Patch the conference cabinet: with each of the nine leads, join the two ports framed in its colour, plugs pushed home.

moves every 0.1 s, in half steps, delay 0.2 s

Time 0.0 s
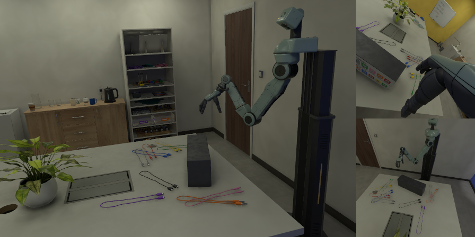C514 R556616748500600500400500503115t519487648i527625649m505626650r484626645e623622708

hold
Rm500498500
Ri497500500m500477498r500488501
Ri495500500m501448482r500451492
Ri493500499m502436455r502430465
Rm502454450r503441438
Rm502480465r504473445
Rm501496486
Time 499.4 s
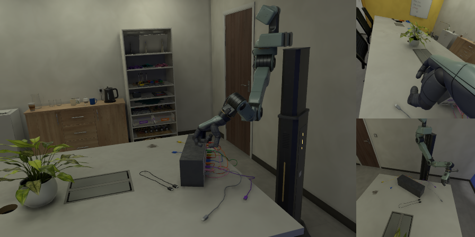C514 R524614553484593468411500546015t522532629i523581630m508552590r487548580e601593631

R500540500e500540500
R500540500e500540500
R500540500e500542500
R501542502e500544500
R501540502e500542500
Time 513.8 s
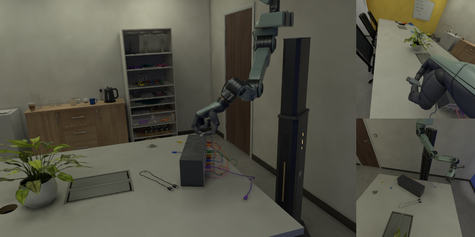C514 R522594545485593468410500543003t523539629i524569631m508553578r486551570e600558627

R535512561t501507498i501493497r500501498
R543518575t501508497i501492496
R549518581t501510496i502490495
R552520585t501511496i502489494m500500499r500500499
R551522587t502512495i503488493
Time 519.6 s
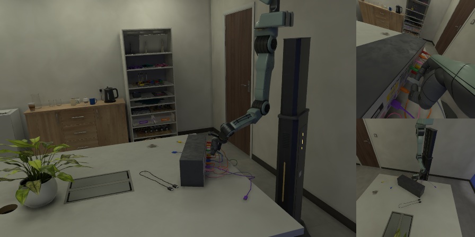C514 R545672678469595504506497600003t524539629i524568631m508554576r486552567e632601695

hold
R500500500
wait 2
R498500501502502499500
R496500501503504497500
R494500502
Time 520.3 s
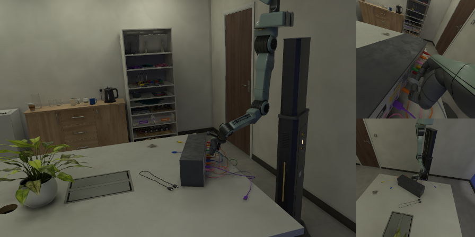C514 R545672678469595505506497600003t524539629i524568631m508554576r486552567e631600694

R492500502501502498500
R494500502
R494498500
R492498500
R490500503t500507498i501493497
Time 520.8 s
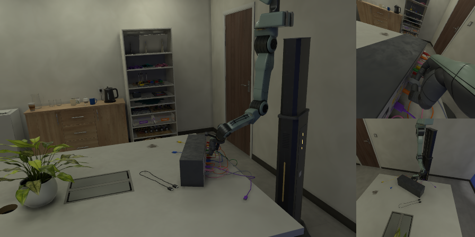C514 R543672678471595507508495600003t524539628i524568631m508554576r486552567e629600693

Rt501509497i502492496
R494500500t502510496i502490495
Rt502511495i502489494
Rt502512495i502488493
Rt503516492i503484490m500500501
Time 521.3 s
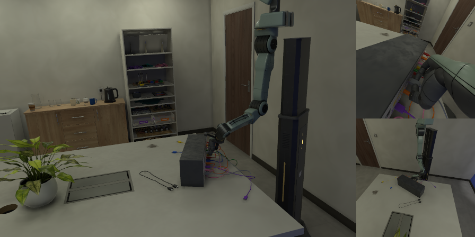C514 R542673678471595507508495600003t523539628i524568631m508554576r486552567e628600693

R496500499t504525486i505476484r500500501
R491500498500502500500t505529483i506473480
R487498498498504501500i505472479
R487498498498504501500m500500499
R485500498t506529482r500500499
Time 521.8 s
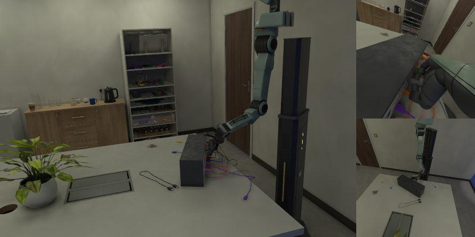C514 R542672679471595507510496599002t522540628i524569632m508554577r486552568e627600692

R483500499498502501500
R481500499
R479500500
R477498499t505529482
R481500499500502500500
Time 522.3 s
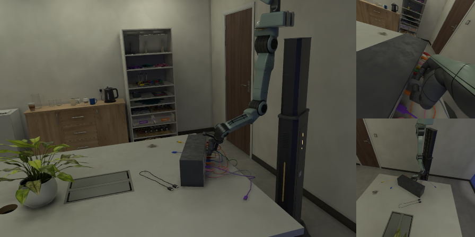C514 R540672679470595507512496599002t521540629i524569632m508554576r486552567e626600691

hold
hold
hold
R484500501
R480500502
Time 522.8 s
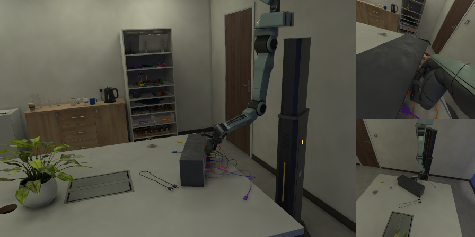C514 R539673679470595508513496599002t521540629i524568631m508554576r486552567e625599690

R482500501
hold
hold
R489500499
R494500500t505523487i505478485
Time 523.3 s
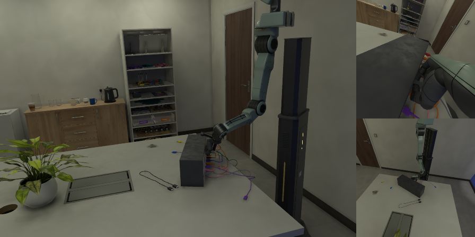C514 R538673679471595508513496599002t520540629i524568631m508554576r487552567e624599690

R495500497t502508496i502491496
R495498497t500499500i500499500
R499490496i500501500
R503476495t500499500
R510458499t500499500i500500499
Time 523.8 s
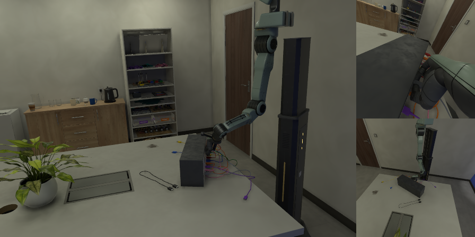C514 R539672678470595508513496599004t519539629i524570632m508554576r487552567e624599690

R512444507t500497500i499503499m500500501r500500501
R503436530t501497500i499506499m500499506r500498505
R491434553500502500500t502501500i500502500m500498509r500497508
R483436568500504500500t502499500i500503500m500498509r500497508
R479438575500504500500t502496500i500505500m500500507r500499506
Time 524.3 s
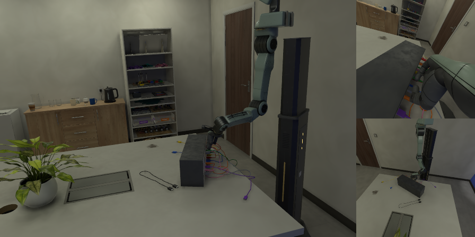C514 R539656684470595507513497599008t520537629i524574631m508553581r487550572e629600694

R478440580501504502500t501493500i499508499m500501505r500500504
R478440580502506501500t501495500r500500503
R478442582502506501500t500498500
R476444582501506502500
R475448585501506504500
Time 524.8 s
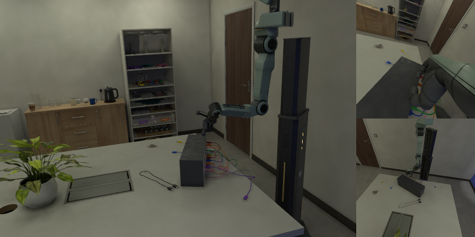C514 R533639706470595507517498598017t522531629i523582630m508553589r487548579e630600698

R474450587503506503500
R474452587502506501500
R474454589501508502500
R474458589501508502500
R475462591502506501500
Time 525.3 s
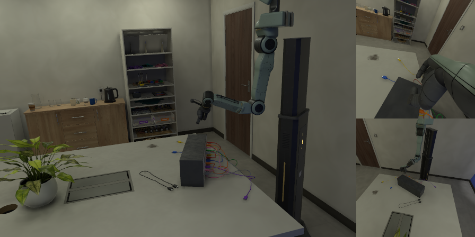C514 R526626730469595508523499597017t522531629i523582630m508553589r487548579e623600700

R473466593502508501500
R472470594501508502500
R472474594501508504500
R472476596503508503500
R472482596502508501500
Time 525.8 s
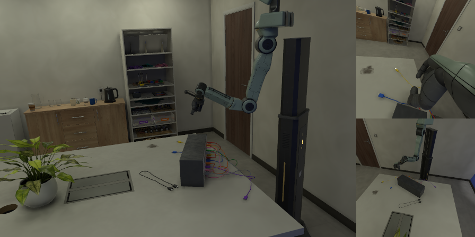C514 R519617755468594510529500596017t522531629i523582630m508553589r487548579e611597706

R471486598501508502500
R471490598501508502500
R473494598501506502500
R473500598501506502500
R471504598502506501500
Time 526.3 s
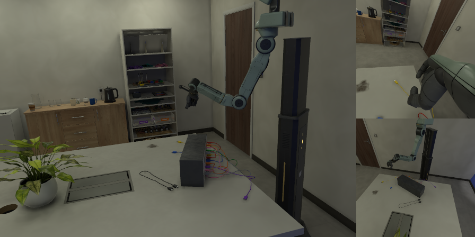C514 R511613782468594512535500594017t522531629i523582630m508553589r487548579e598591717

R471510598503506503500
R472514596501506504500
R475516585501504502500
R479518571
R486516550501502502500
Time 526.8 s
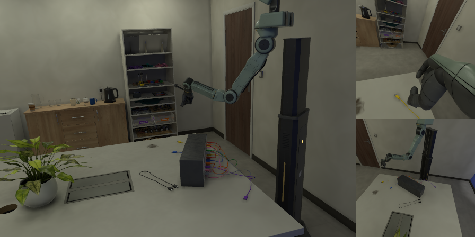C514 R504616809468594514540500592017t522531629i523582630m508553589r487548579e587582730

R492512529
R495508512
hold
hold
hold
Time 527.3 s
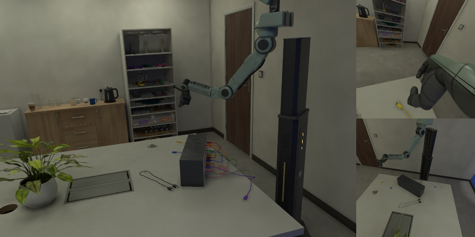C514 R502619816467594514541501591017t522531629i523582630m508553589r487548579e584578735

hold
R500504500
R500512500e500512500
R500520500e500524500
R500528500e500532500
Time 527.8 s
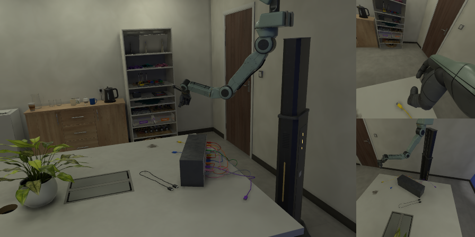C514 R501620816467593514541501591017t522531629i523582630m508553589r487548579e585579734

R500534500e500536500
R500544500e500540500
R500550500e500542500
R500550500e500542500
R502544499e500542500
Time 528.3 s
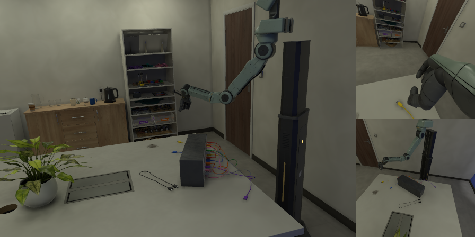C514 R501632816467593514541501591017t522531629i523582630m508553589r487548579e585589734

R500538500e500540500
R500538500e500540500
R500540500e500540500
R500542500e500540500
R500538500e500540500
